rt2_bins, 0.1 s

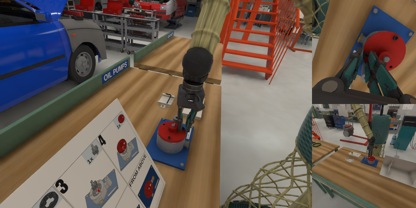R 568 -62 91, 0 0 -100, 100 2 0, 16. Base. Camera 633 423 477, 8 -83 -55, -99 -14 8

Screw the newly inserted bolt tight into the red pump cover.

0 129 128 128 129 126 139 241 128 128 128
